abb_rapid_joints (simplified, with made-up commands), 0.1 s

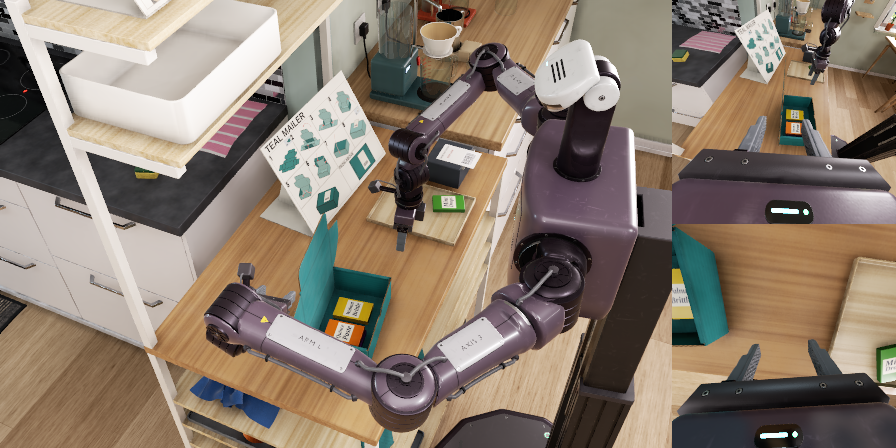R joints 85 59 -107 117 -69 -15 143, 402 -236 102, 7 1 -100, 4 -100 0, 68. L joints 87 53 -77 69 -80 50 23, 565 212 347, -2 -85 -53, -100 2 1, 50. Torso joints 875. Base. Camera 176 1000 1374, 22 -68 -70, -96 -27 -5
T_ROB_R: MoveAbsJ [85.4,59.2,-107.3,116.8,-68.9,-15.0,143.1], v10, fine, tool0;
T_ROB_R: g_MoveTo 68.4;
T_ROB_L: MoveAbsJ [86.8,53.3,-77.1,68.7,-80.1,50.1,22.9], v10, fine, tool0;
T_ROB_L: g_MoveTo 50.1;
Set_torso [875.4];
Set_base [0.0,0.0,0.0];

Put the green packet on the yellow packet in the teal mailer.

T_ROB_R: MoveAbsJ [85.0,69.0,-108.0,117.9,-67.5,-14.8,132.1], v400, fine, tool0;
T_ROB_L: MoveAbsJ [86.8,53.3,-77.1,68.6,-80.1,50.1,22.9], v10, fine, tool0;
